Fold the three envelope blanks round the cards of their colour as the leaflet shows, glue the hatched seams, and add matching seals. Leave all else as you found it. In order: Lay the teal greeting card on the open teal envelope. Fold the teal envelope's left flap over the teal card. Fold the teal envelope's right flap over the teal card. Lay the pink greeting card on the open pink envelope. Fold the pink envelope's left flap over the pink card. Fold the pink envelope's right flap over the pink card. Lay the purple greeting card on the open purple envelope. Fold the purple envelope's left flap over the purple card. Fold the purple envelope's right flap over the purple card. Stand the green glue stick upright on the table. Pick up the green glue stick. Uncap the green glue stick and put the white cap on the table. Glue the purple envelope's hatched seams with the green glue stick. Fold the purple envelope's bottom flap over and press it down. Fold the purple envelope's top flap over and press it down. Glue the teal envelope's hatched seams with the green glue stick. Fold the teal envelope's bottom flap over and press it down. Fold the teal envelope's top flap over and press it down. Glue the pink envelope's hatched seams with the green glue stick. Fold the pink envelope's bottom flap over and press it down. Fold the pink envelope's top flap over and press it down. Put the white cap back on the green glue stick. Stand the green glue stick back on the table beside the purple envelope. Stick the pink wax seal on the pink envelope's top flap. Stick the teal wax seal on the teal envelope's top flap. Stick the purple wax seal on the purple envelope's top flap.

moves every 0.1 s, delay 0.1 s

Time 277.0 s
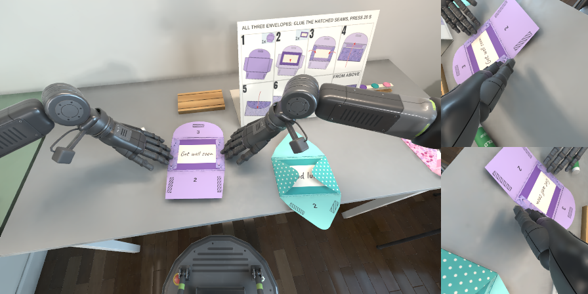C558 R530621319529596500404529503033t556603575i527644597m505658596r482645597l460623585e609560290 L435620314472596500404472495029t555396574i527357597m505347601r482355598l460377585e371564262 E500549

Rm499490512
Rm499489512
Rm499489512
Rm499489512 Lm499510510
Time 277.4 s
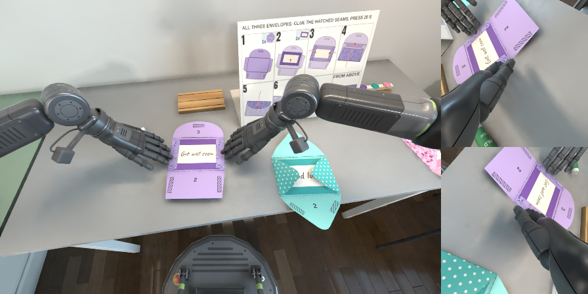C558 R530621319528596500404528502032t556603575i527644597m504656599r482645597l460623585e609560289 L435620314472596500404472494030t555396574i527357597m505346602r482355598l460377585e371564262 E500549

hold
Rm500489513
R501506499m500488513 L499505499
R499500499m500489512 L500500499
R497496500 L501496499m499510510
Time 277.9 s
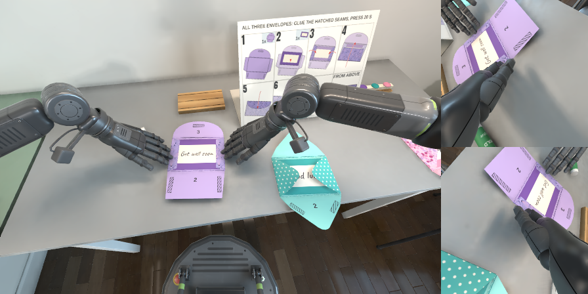C558 R529620319528596500404528502031t556603575i527644597m504655601r482645597l460623585e609560289 L435620314472596499404472495029t555396574i527357597m504347602r482355598l460377585e371564262 E500549

R497494500 L503494500
R499487499m500491509 L502486500
R504473499m499491509 L497472499
R511462499m500499500 L490462498m500498498
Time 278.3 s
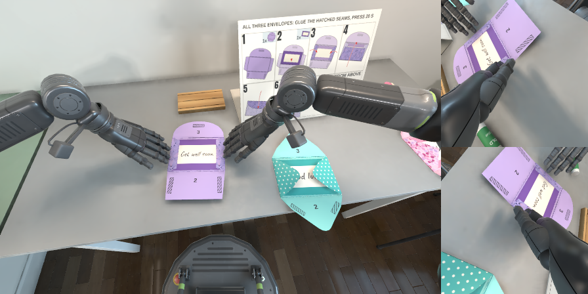C558 R529615318533594499406533502026t556603575i527644597m504645611r482645597l460623585e607558290 L436615313468595498405468495025t555396574i527357597m503355611r482355598l460377585e372563263 E500549

R521461499m500507492 L480461498m501492493
R522471499m500509490 L480470498m501492492
R512485500m500507493 L489485499m501495494
Lm500497496
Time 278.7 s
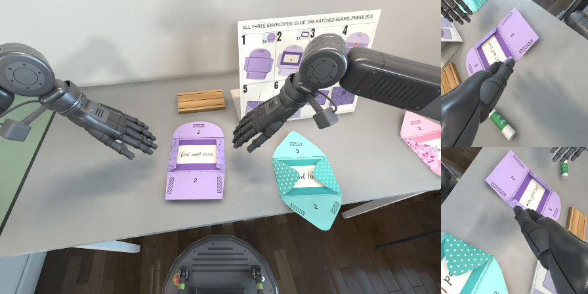C558 R536601318534594499406534502029t556603575i527644597m504651604r482645597l460623585e611551288 L429601313467594498406467495028t555396574i527357597m504348605r482355598l460377585e370558261 E500549

R500500500m500501499 Lm500497496
hold
hold
Lm500499498
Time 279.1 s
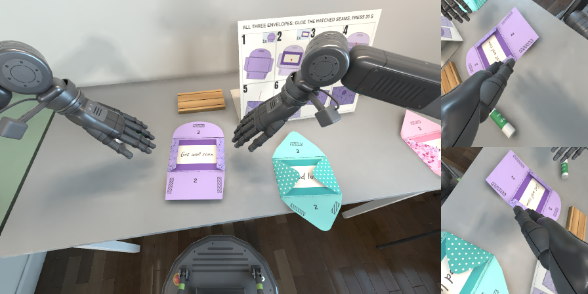C558 R536601318534594499406534502030t556603575i527644597m504653602r482645597l460623585e612551287 L428601312466594498406466495028t555396574i527357597m504349605r482355598l460377585e370558260 E500549

Lt509506503i498504504m500503502r500501501
Lt522530518i494514514m499538520r500517513l501506506
Lt516560537i490527522m500585508r504568520l505536519
Lt485584545i491528520m502596473r507598489l515573506
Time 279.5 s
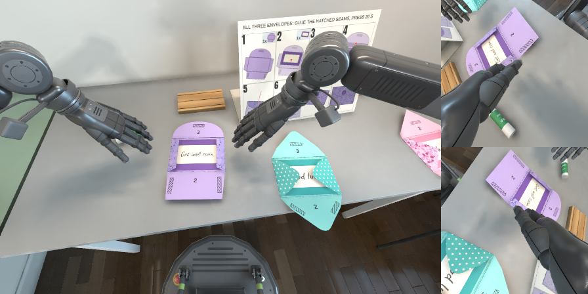C558 R536601318534594499406534502030t556603575i527644597m504653602r482645597l460623585e612551287 L428601313466594498406466495028t571411584i523365606m504371622r482365606l460381589e370558260 E500549

Lt446588533i494525514m503566451r507581454l517575473
Lt447557516r504538450l509547460
Lt466534500l505513469
Lm500501494r500500493l504501490
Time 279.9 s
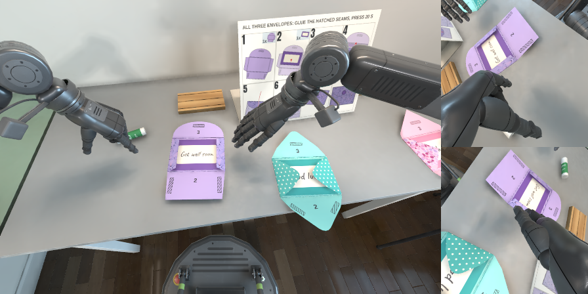C558 R536601318534594499406534502030t556603575i527644597m504653602r482645597l460623585e612551287 L428601313466594498406466495063t526503626i515394623m506456580r490459570l477461568e370558260 E500549

L500499500500499500500t492501499i500502501m500500496r500500498l502500495
L499499502500493497500t494491501i500507502
L497498505499487494500t495489501i500511502m500500498
L496498506499484492500t499488500i500512501
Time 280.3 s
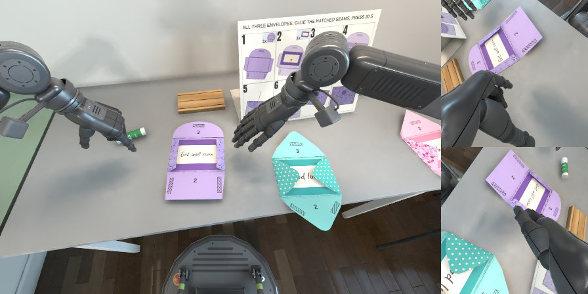C558 R536601318534594499406534502030t556603575i527644597m504653602r482645597l460623585e612551287 L428601313469595495406469489062t516504625i515399625m506457575r490459566l479461560e370558260 E500549

L496499506499483491500t500490500i500511500
L497499505499483491500t500490500i500510500
L496499506499483492500t500488500i500510500
L496499506499483492500t500489500i500511500
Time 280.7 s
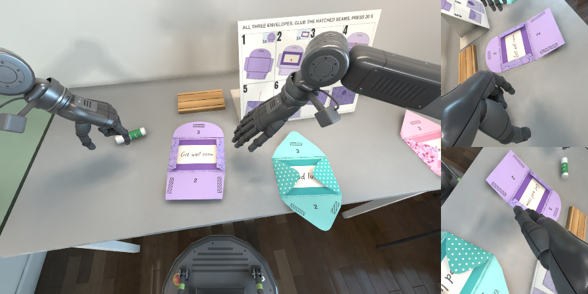C558 R536601318534594499406534502030t556603575i527644597m504653602r482645597l460623585e612551287 L427601316484598487408481466042t515492625i515414626m506457574r490460566l479461560e368558255 E500549

L496499506499483491500t500497500i500506500
L496499506499484491500t500497499i500504499m500500499r500500499l500500499
L496499505499484491500t500502500i500502500m500499500r500501500
L497499505499483492500t500497500i500503500m500500501
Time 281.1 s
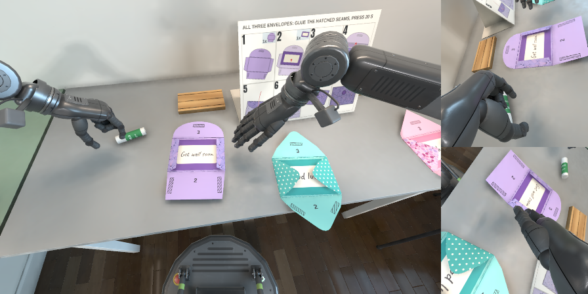C558 R536601318534594499406534502030t556603575i527644597m504653602r482645597l460623585e612551287 L426601319501599483417491444030t515484624i515422625m506457574r490460566l479461560e366557249 E500549

L497499505499483492500t500499500i500503500m500500501
L496499505499483492500t500493499i500508499m500500498r500499498l500499499
L496499505499483492500t500499500i500501500m500500499r500499500l501500500
L497499504499484491500m500500501
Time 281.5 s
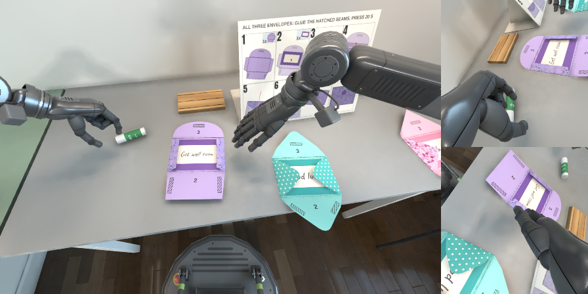C558 R536601318534594499406534502030t556603575i527644597m504653602r482645597l460623585e612551287 L424601321517597484434499425024t515481624i515428625m506456573r490460565l478461559e364556244 E500549

L497499505500484491500t500501500m500500501r500500501
L497499505499483492500i500498500
L497499504499483492500
L497500504499483492500
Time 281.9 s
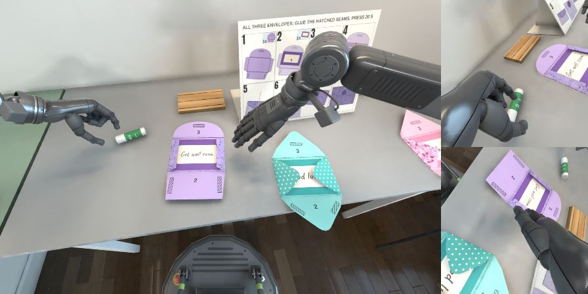C558 R536601318534594499406534502030t556603575i527644597m504653602r482645597l460623585e612551287 L423601324533594488455505411026t515481624i515425625m506456574r490460566l479461559e364554239 E500549

L497500504499483491500
L497499504499483491500
L497499504499483492500
L497499504499484492500
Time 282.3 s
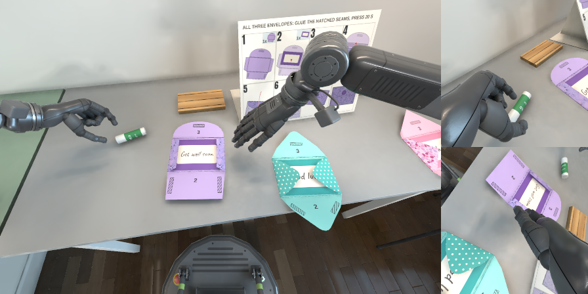C558 R536601318534594499406534502030t556603575i527644597m504653602r482645597l460623585e612551287 L422601327547588497480507402026t515481624i515424625m506456574r490460566l479461559e363552234 E500549

L497499504499484492500
L497499504499483491500
L498499504499483491500
L498499504499483492500
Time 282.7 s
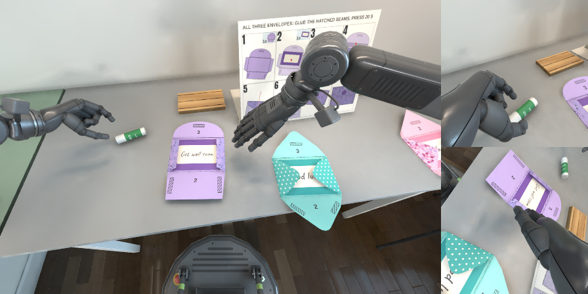C558 R536601318534594499406534502030t556603575i527644597m504653602r482645597l460623585e612551287 L421601329557582509505507400026t515481624i515424625m506456574r490460566l479461559e363551231 E500549

L498500504499483492500
L498501504499483491500
L498504503499483491500
L498518503499486493500
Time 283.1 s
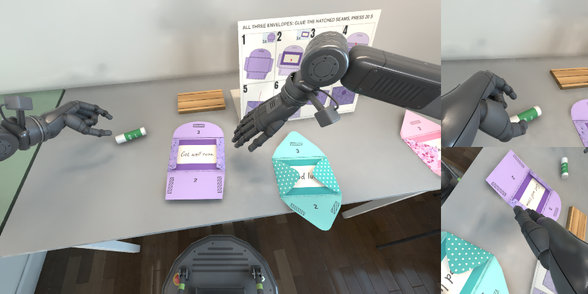C558 R536601318534594499406534502030t556603575i527644597m504653602r482645597l460623585e612551287 L420602332563574522530503405026t515481624i515424625m506456574r490460566l479461559e363550229 E500549

L499530502499490495500
L500524501500494497500
L500509500
L501500499
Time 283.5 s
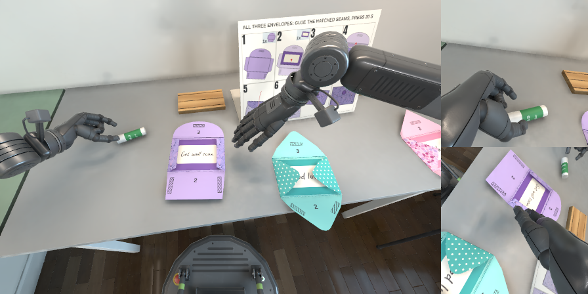C558 R536601318534594499406534502030t556603575i527644597m504653602r482645597l460623585e612551287 L419611333564570530542500409026t515481624i515424625m506456574r490460566l479461559e363552231 E500549

hold
L501500499
L501510499
L502521498
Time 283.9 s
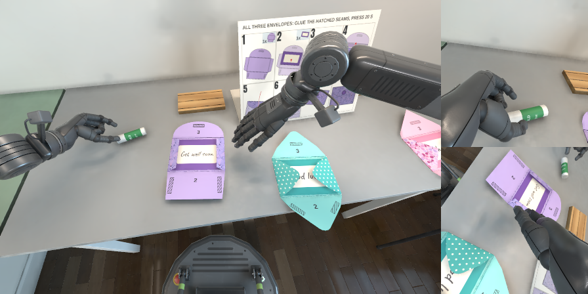C558 R536601318534594499406534502030t556603575i527644597m504653602r482645597l460623585e612551287 L419612333564571530542500409026t515481624i515424625m506456574r490460566l479461559e363552232 E500549

L501522498500500501500
L501516499
L501509499
hold
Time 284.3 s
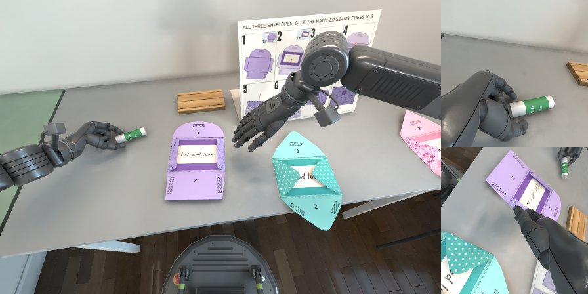C558 R536601318534594499406534502030t556603575i527644597m504653602r482645597l460623585e612551287 L420621333564571530542500409026t515481624i515424625m506456574r490460566l479461559e363555234 E500549

L500499499500500500500
L501498499
hold
hold
hold
